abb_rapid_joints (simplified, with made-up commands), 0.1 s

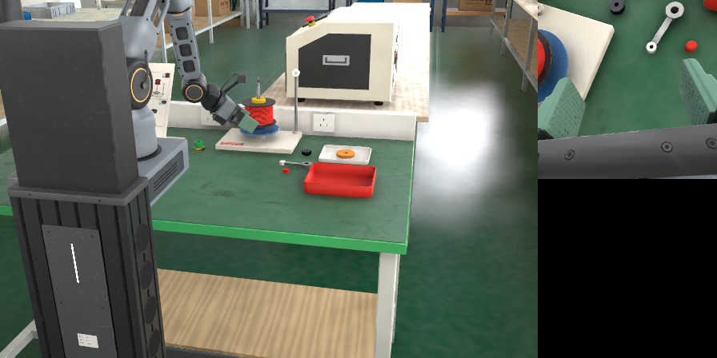R joints 9 36 129 -117 44 -16, 462 -183 135, 38 -69 -61, -88 -48 0, 94. Torso joints 571. Base. Camera -1170 -646 651, 90 22 -38, 23 -97 -2
MoveAbsJ [9.1,36.2,129.2,-116.9,44.4,-16.5], v10, fine, tool0;
g_MoveTo 93.9;
Set_torso [571.4];
Set_base [0.0,0.0,0.0];

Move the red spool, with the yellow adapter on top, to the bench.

MoveAbsJ [4.0,42.5,123.9,-123.3,53.4,-12.6], v300, fine, tool0;
